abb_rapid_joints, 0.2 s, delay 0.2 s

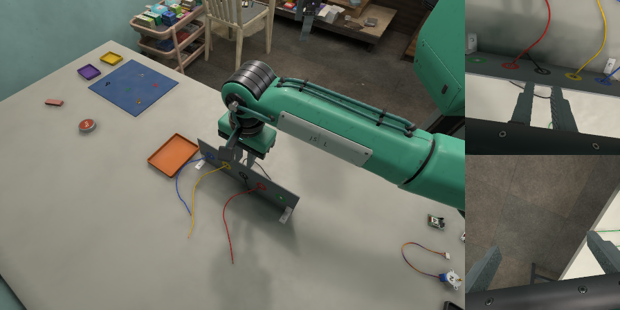R joints 107 31 -86 100 -73 99 -109, 548 -97 226, 0 0 -100, 0 100 0, 110. L joints 101 40 -98 72 98 -91 -92, 714 319 126, 1 -1 -100, 83 -55 1, 22. Torso joints 507. Camera 728 624 589, 3 -56 -82, -100 -3 -1
T_ROB_R: MoveAbsJ [106.9,30.6,-86.4,100.3,-73.5,99.2,-108.6], vmax, fine, tool0;
T_ROB_R: g_MoveTo 110.0;
T_ROB_L: MoveAbsJ [101.1,40.5,-98.4,72.2,98.4,-90.8,-92.2], vmax, fine, tool0;
T_ROB_L: g_MoveTo 21.6;
Set_torso [506.9];

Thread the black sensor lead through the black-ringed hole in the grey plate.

T_ROB_R: MoveAbsJ [106.9,30.6,-86.4,100.3,-73.4,99.2,-108.5], vmax, fine, tool0;
T_ROB_L: MoveAbsJ [101.0,40.2,-98.7,69.6,98.4,-90.8,-94.6], vmax, fine, tool0;
